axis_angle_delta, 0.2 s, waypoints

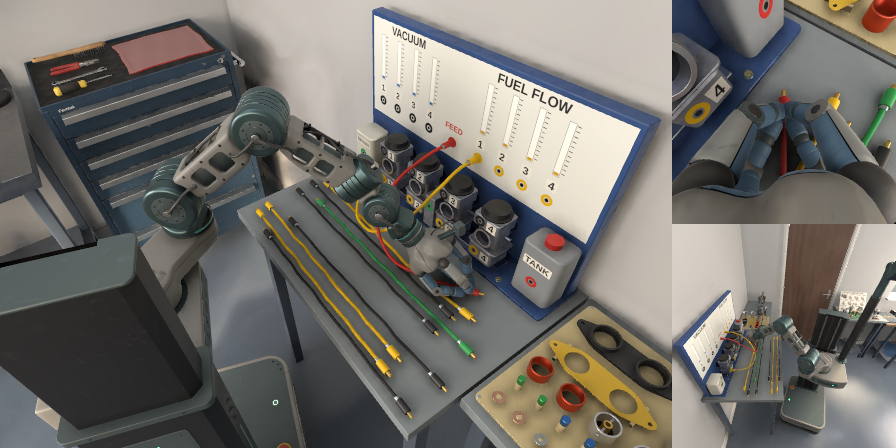R -77 -657 23, -44 -57 -69, -27 82 -51, 5, tips 0 -8 160, 11 0 160, 0 15 158, -15 0 158. Base. Camera -591 -283 800, 70 -14 -70, -26 -96 -7

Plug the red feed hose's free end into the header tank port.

position: 0.0 0.0 -0.3; rotation: 0.91 -0.40 -0.12 0.3; gripper: 0.0; thumb: 0.0 1.0 -0.5; index: -1.2 0.0 -0.6; middle: 0.0 -0.8 -0.4; ring: 0.8 0.0 -0.4
base: 0.0 0.0 0.0
